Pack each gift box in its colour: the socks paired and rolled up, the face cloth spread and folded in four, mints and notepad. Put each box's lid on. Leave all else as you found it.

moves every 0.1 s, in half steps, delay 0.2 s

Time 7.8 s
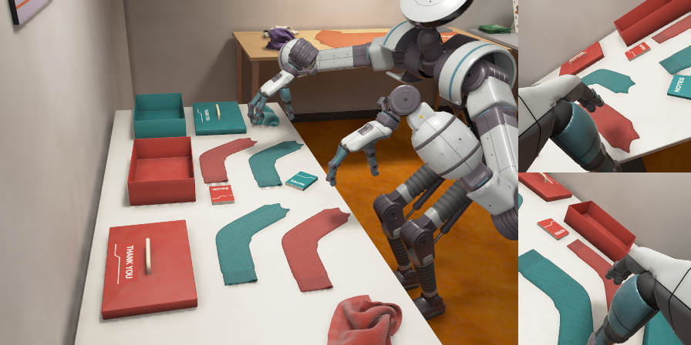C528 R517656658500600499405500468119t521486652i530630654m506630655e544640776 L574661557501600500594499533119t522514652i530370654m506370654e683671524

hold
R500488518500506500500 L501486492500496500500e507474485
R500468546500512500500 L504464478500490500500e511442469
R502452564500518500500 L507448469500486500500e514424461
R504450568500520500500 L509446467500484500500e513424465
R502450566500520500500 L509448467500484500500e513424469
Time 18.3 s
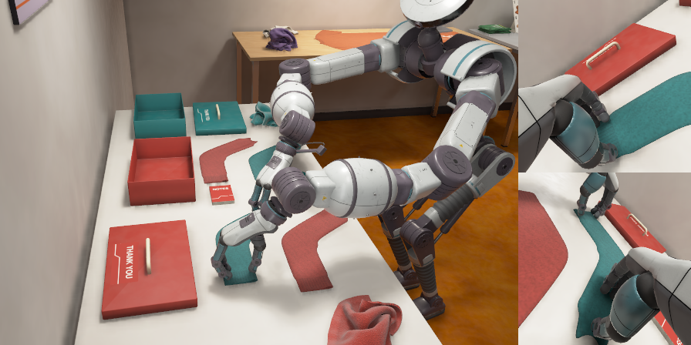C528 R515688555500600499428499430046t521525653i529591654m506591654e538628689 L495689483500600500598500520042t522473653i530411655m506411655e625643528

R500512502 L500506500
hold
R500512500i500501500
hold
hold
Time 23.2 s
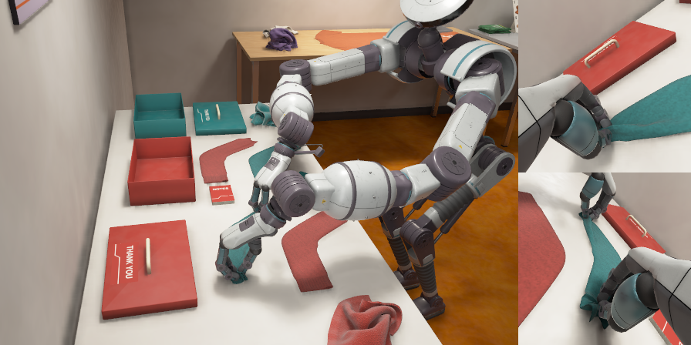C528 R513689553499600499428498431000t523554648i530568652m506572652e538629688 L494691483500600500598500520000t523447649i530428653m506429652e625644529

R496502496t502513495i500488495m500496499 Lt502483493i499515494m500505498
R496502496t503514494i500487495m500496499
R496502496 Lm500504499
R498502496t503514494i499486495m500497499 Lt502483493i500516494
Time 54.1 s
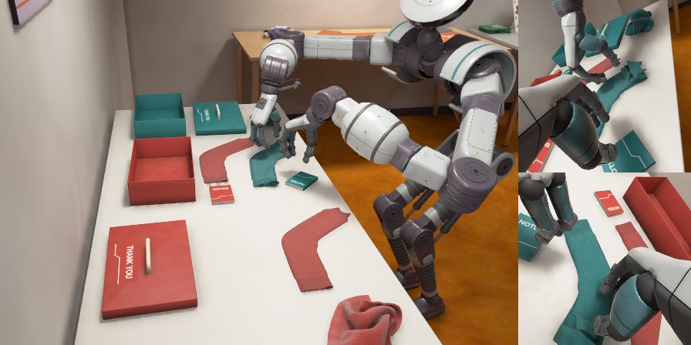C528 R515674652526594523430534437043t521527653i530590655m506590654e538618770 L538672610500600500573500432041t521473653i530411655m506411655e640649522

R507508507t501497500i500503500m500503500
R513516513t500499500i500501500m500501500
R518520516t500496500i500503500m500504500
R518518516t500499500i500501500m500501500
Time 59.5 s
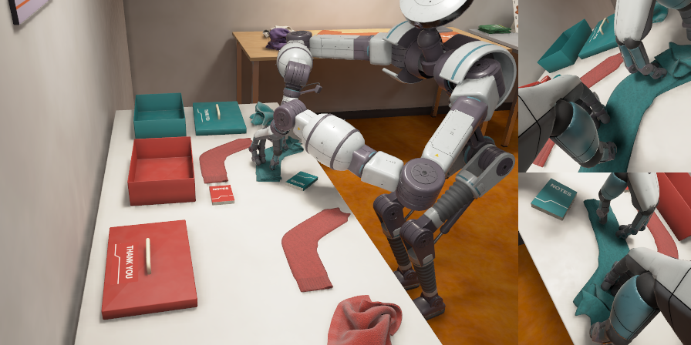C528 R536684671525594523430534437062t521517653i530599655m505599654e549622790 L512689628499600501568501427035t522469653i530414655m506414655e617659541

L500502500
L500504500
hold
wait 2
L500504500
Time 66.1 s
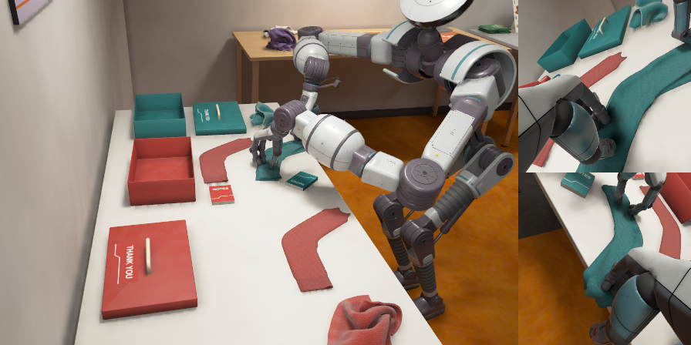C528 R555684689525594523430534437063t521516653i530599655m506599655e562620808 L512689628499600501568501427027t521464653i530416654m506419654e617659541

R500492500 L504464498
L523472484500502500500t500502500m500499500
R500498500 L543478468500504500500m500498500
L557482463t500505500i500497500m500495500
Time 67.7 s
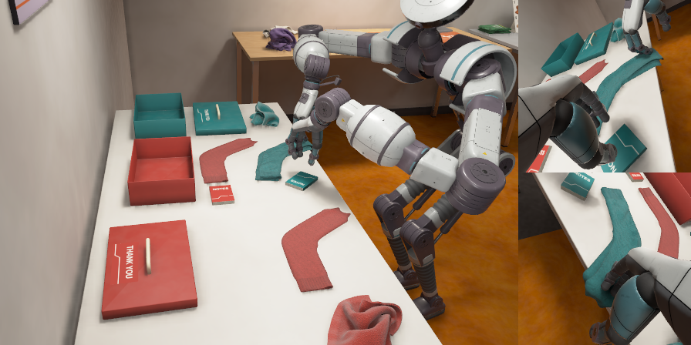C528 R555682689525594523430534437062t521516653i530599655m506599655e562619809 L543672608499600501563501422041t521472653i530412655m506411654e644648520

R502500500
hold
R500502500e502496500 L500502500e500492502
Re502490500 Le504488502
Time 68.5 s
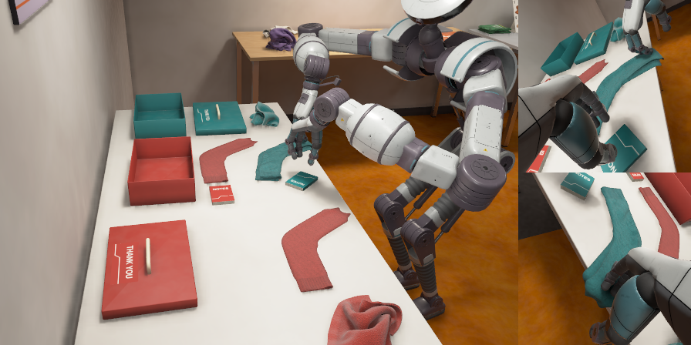C528 R555682689525594523430534437062t521516653i530599655m506599655e562617808 L543672608500600500563501422041t521472653i530412655m506411654e645646521

Re504476500 Le511476505
R500502500e504476498 Le511476505
Re504476498 Le509474505
Re504476498 Le509474505
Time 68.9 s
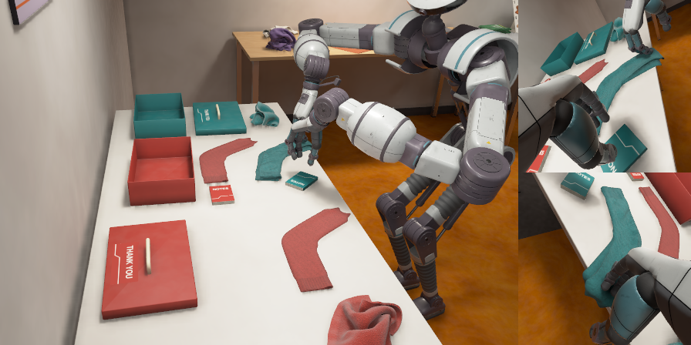C528 R555682689525594523430534437062t521516653i530599655m506599655e563612808 L543672608500600500563501422041t521472653i530412655m506411654e647641522

Re504476498 Le509474507
R502500500e504474498 Le509474507
Re504474498 L500500500500500500500e509472507
Re504472498 Le509470507
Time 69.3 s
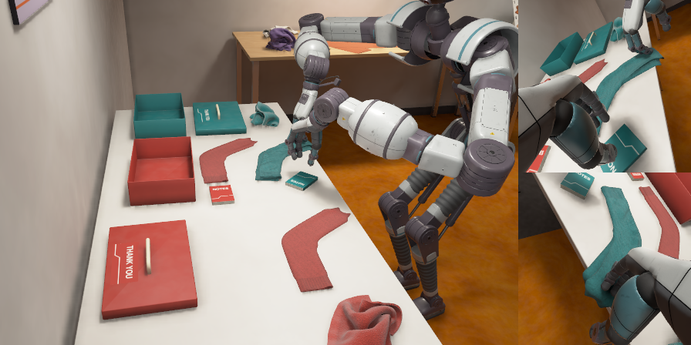C528 R555682689526594523430535437062t521516653i530599655m506599655e564607808 L543672608500600500563500422041t521472653i530412655m506411654e649635523

Re504470496 Le509468507
Re504470496 L500500498e509470507
R500498500e504476498 L500500500e507476507
Re504484498 L500498500e505482506
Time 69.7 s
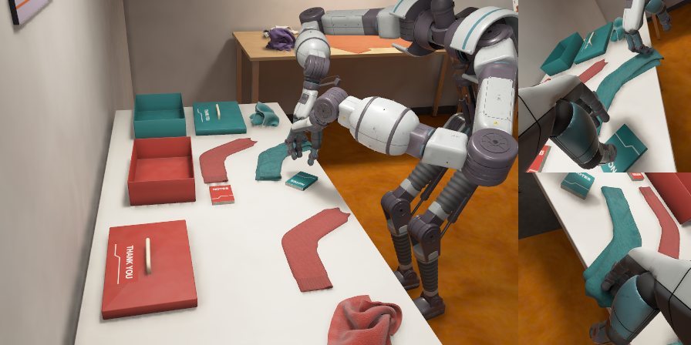C528 R555682689526594523430535437062t521516653i530599655m506599655e565601807 L543672608500600500563500422041t521472653i530412655m506411654e651629524

Le502488502
hold
hold
hold
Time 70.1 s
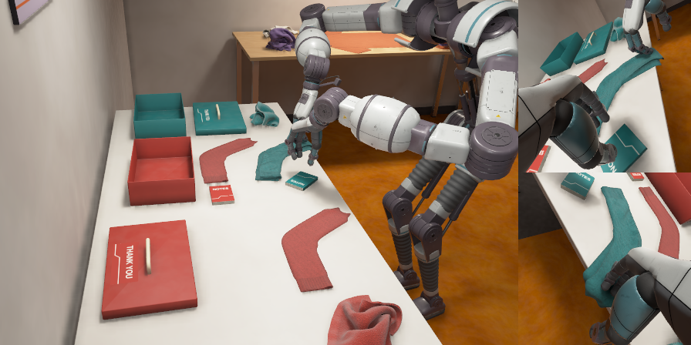C528 R555682689526594523430535437062t521516653i530599655m506599655e565597806 L543672608500600500563500422041t521472653i530412655m506411654e652625525

hold
hold
hold
R504504502493502509500t500499500i500502500m500502500
R508508501484504520500
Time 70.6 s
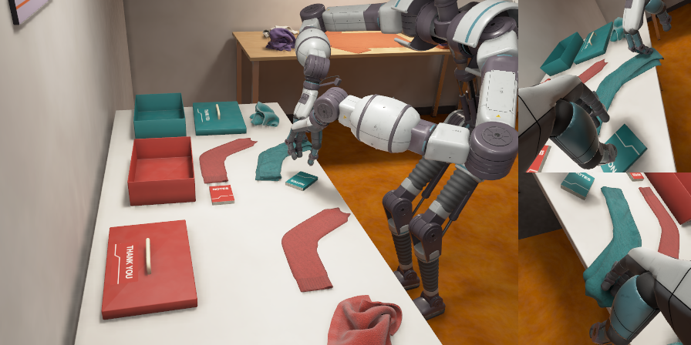C528 R555682689525594523430534437062t521516653i530599655m506599655e565597806 L543672608500600500563500422041t521472653i530412655m506411654e652625525

R512510503480504524500t500495500i500505500m500505500
R514508505480504522500t500499500i500501500m500501500
R512510503480504522500t500496500i500504500m500504500
R512510501480504522500t500499500i500501500m500501500
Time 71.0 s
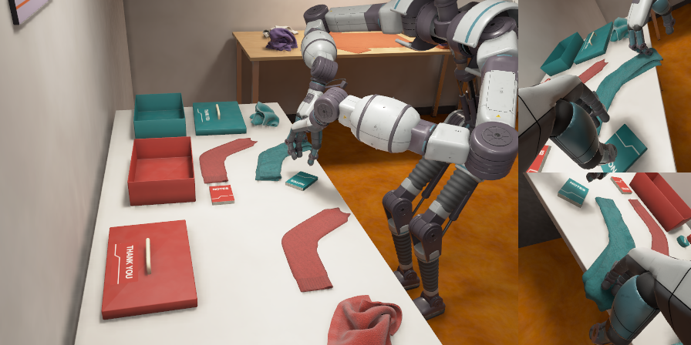C528 R557684689513598512425518436068t521514653i530602655m506602655e570599811 L543672608500600500563500422041t521472653i530412655m506411654e652625525

R512512501482506522500t500495500i500504500m500505500e533512527
R512512501482504522500t501499500i500501500m500501500e530512521
R508514501482504524500t501496500i500504500m500504500e530516523
R504518502482504524500t500499500i499501500m500501500
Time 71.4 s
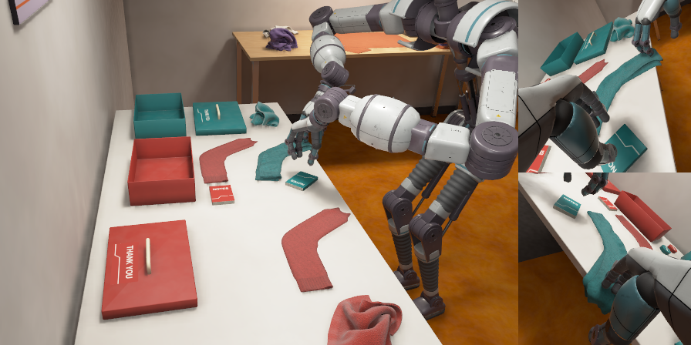C528 R558686688497600498422496438074t521511653i530605655m506605655e578602818 L543672608500600500563500422041t521472653i530412655m506411654e652625525

R502518500482504524500t500495500i499505500m500505500
R502518500482504524500t500498500i500501500m500501500
R502516500482502524500t500496500i500504500m500504500
R502518500482502524500t500498500i500501500m500501500
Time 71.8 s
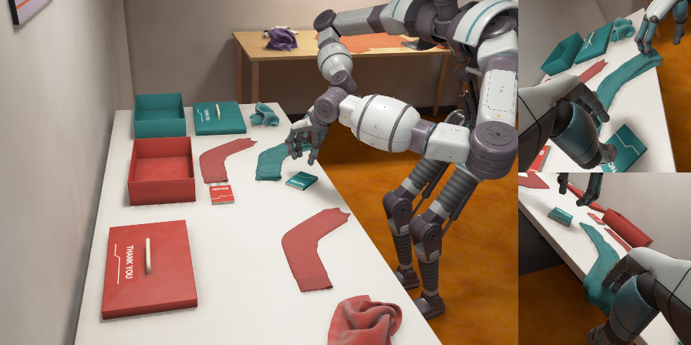C528 R559690688480597485422475442081t521508653i530609655m506609655e584607821 L543672608500600500563500422041t521472653i530412655m506411654e652624525

R502518498482504524500t500495500i500505500m500505500
R500518496484504522500t500493500i500507500m500507500
R491512491489502515500t500490500i500510500m500510500
R481504486
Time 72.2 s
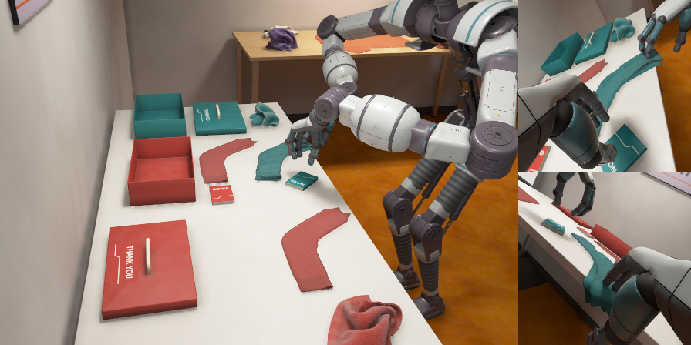C528 R558693688463589474427455449088t521504653i530612655m505612655e589613823 L543672608500600500563500422041t521472653i530412655m506411654e652624525

R474500482e480504484
R472500480
R474500482
R476500482
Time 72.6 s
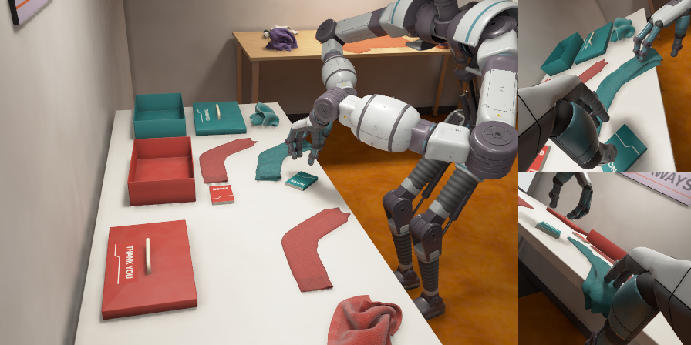C528 R554694684459587471429450450106t521495653i530621655m505621655e588617820 L543672608500600500563500422041t521472653i530412655m506411654e652624525

R474500482
R472500482
R474500482
R476500482
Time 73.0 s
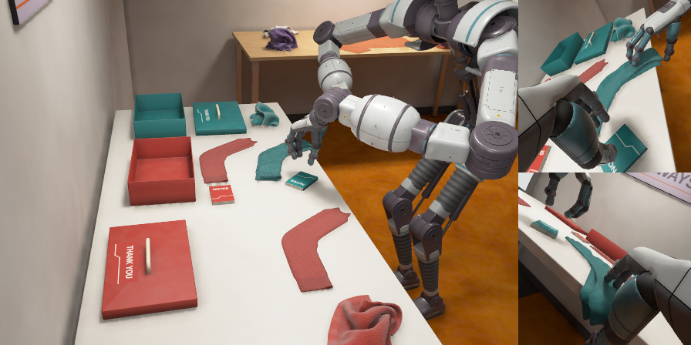C528 R548694680459587472429450450106t521495653i530621655m505621655e585618817 L543672608500600500563500422041t521472653i530412655m506411654e652624525

R485500489
hold
hold
hold
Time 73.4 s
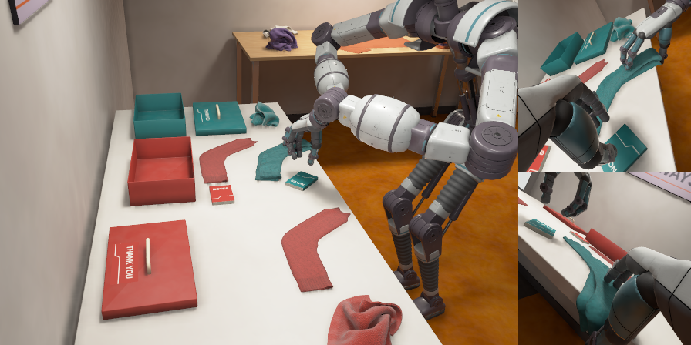C528 R544694678459587472429450450106t521495653i530621655m505621655e582620814 L543672608500600500563500422041t521472653i530412655m506411654e652624525

hold
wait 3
R500504500
R500508500
R502508500e496498496
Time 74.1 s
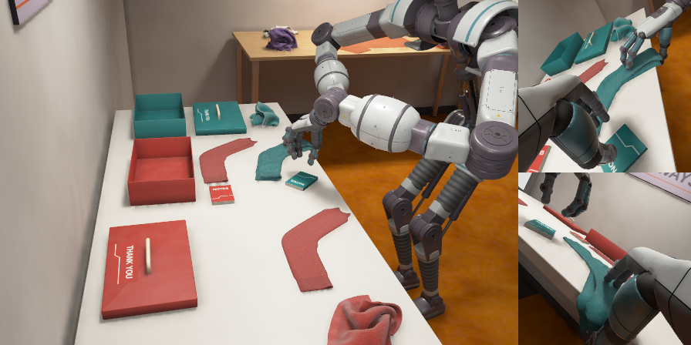C528 R544694678459587471429450450106t521495653i530621655m505621655e582620814 L543672608500600500563500422041t521472653i530412655m506411654e652624525

R502508500
hold
hold
hold
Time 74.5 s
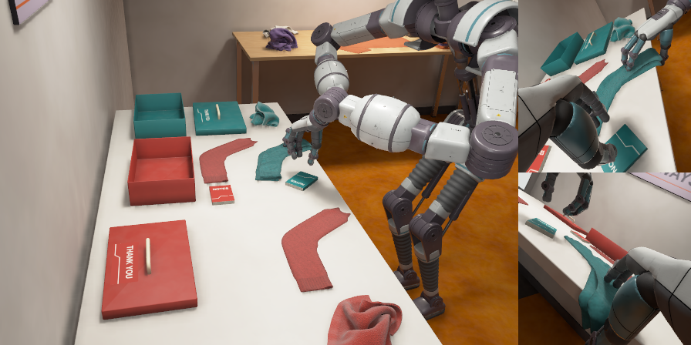C528 R544696678459587471429450450106t521495653i530621655m505621655e582620814 L543672608500600500563500422041t521472653i530412655m506411654e652624525

hold
hold
R498502500m501499500
R500504500
R500504500i500499500
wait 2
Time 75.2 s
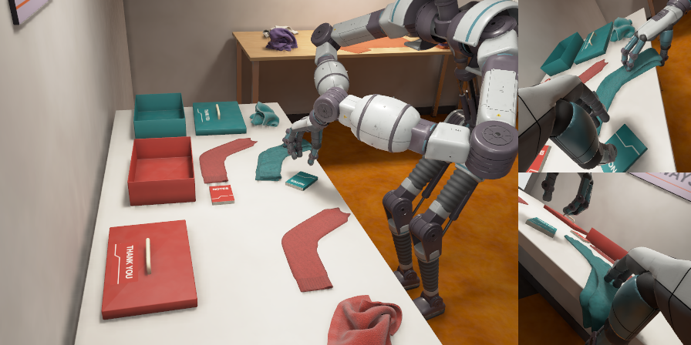C528 R544696678459586471429450451106t521495653i530621655m506621654e582620814 L543672608500600500563500422041t521472653i530412655m506411654e652624525

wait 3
Rm500499500
Rt500499500i501500500m500501500
R498504500i501501500
R496504498t500498500m500502500
R496504496t500498500i500502500m500503500
R496504496
R496504496t500497499i500503500m500504500
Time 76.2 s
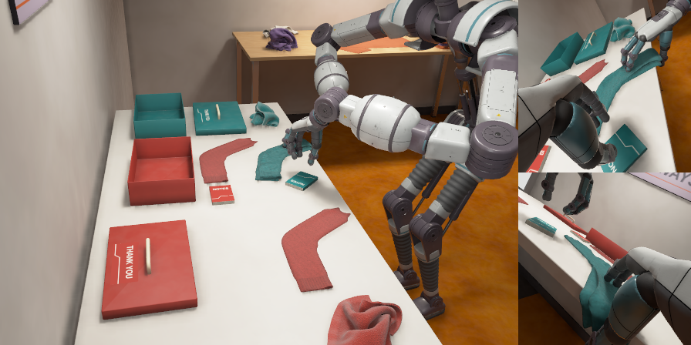C528 R544697677459586471429450451110t521493653i530623654m506623654e582620814 L543672608500600500563500422041t521472653i530412655m506411654e652624525

R496504498t500498500
R496504498t500497500i499503500m499504501
R496502498
R496502498
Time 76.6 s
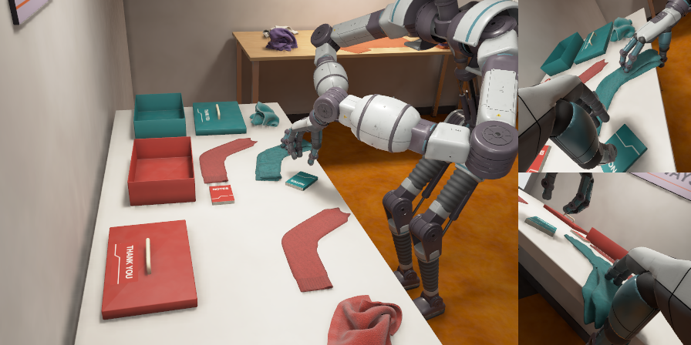C528 R543697677459586471429450451117t521490653i530627654m506628654e581621813 L543672608500600500563500422041t521472653i530412655m506411654e652624525

hold
Ri500499500m500499500
Rm500498500
hold
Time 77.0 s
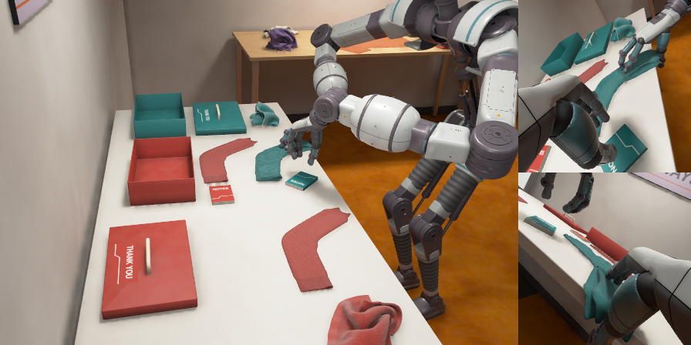C528 R543697677459586471429450450119t521489652i529629654m505630655e581621813 L543672608500600500563500422041t521472653i530412655m506411654e652624525

Rm501498500
Ri500498500
R500500500i500497501m501497500
R500492500i501495501
R502484500t500502501i500495502m500498500
R502486502i500497501
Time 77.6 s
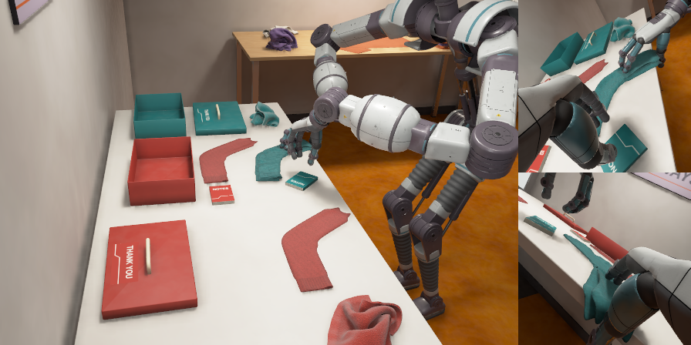C528 R543697677459586471429450450119t521489652i530628654m506629654e581621813 L543672608500600500563500422041t521472653i530412655m506411654e652624525

R502494502t500506502i500496501m500499500
R504498502t500511502i500493501m500497500
R504498504t500508502i500495501
R504498504t500498499i500501499
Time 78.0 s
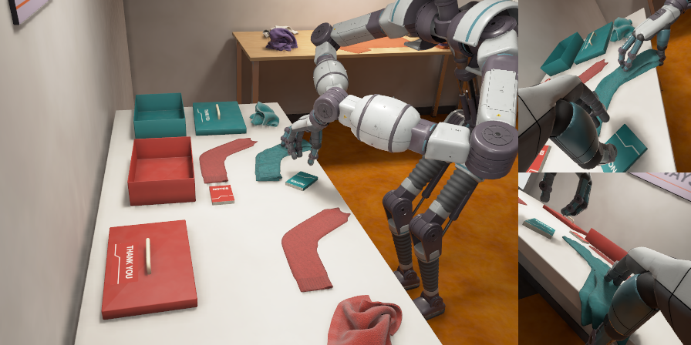C528 R543695677459587471429450450113t521492653i530623655m506627655e581620813 L543672608500600500563500422041t521472653i530412655m506411654e652624525

R504496502t500497498i500501499m500495500
R504496502t500497498
R504498504t500501499i500498499m500495500
R504498504t500504500i500497500m500495500
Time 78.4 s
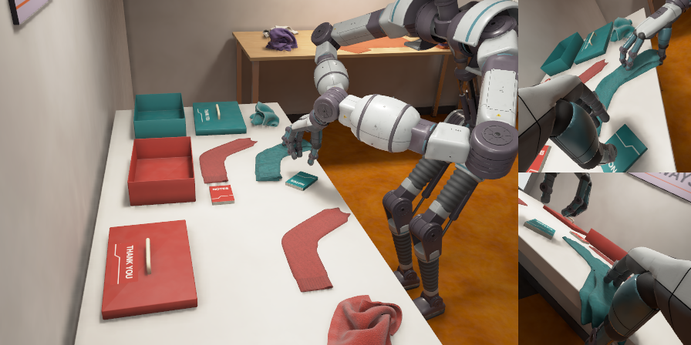C528 R544694677459587471429450450105t521496654i530619655m506623654e582619814 L543672608500600500563500422041t521472653i530412655m506411654e652624525

R504498504t500505500i500496500m500495500
R504498504t500505500i500495500m500495500
R504498504t500504500m500495500
R504498504t500504500i500496500m500495500
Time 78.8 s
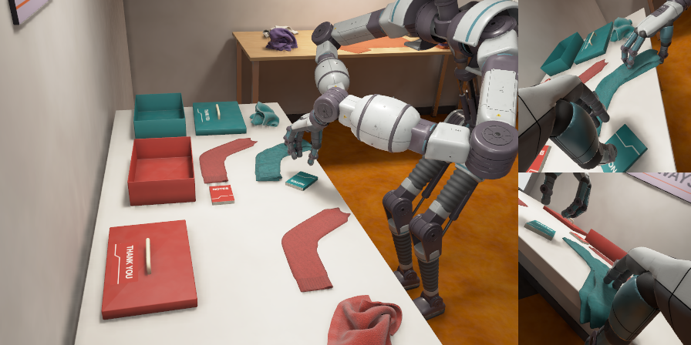C528 R545694678459587471429450450097t521499653i530616655m506617654e583619815 L543672608500600500563500422041t521472653i530412655m506411654e652624525

R504498504t500504500i500496500m500495500
R504498504t500504500i500496500m499495500
R504498504t500504500i500496500m499495500
R504498502t500504500i500496500m500495500
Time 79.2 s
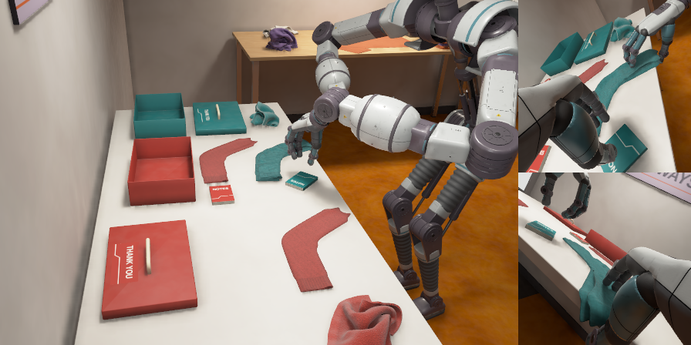C528 R546693679459587471429450450086t521504653i530611655m506611654e583619816 L543672608500600500563500422041t521472653i530412655m506411654e652624525

R504496502t500504500i500496500m500495500
R504496502t500504500i500496500m500495500
R504498504t500504500i500495500m500495500
R506498503t500504500i500495500m500496500
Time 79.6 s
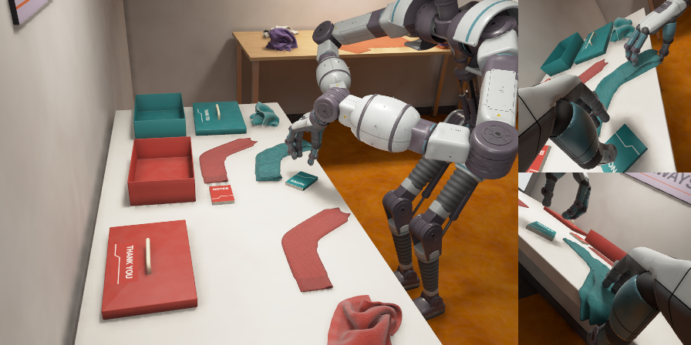C528 R547692680459587471429450450075t521510653i530605655m506604655e584618817 L543672608500600500563500422041t521472653i530412655m506411654e652624525

R504498504t500504500i500495500m500495500
R504496502t500504500i500495500m500496500
R504496502t500506500i500495500m500495500
R504498504t500504500i500495500m500496500
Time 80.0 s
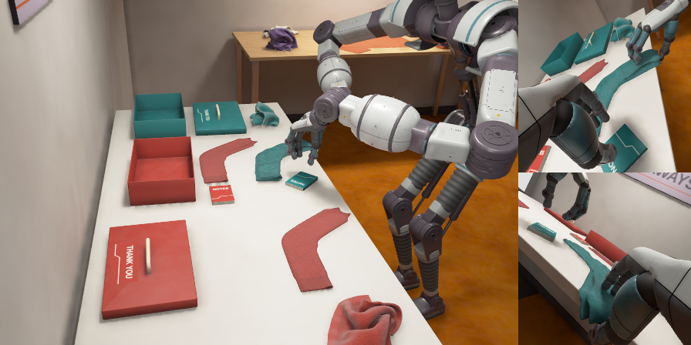C528 R548692680459587471429450450065t521514653i530600655m506599655e584618817 L543672608500600500563500422041t521472653i530412655m506411654e652624525

R504498504t500505500i500495500m500495500
R504498504t500504500i500495500m500496500
R504498504t500506500i500494500m500495500
R504498504
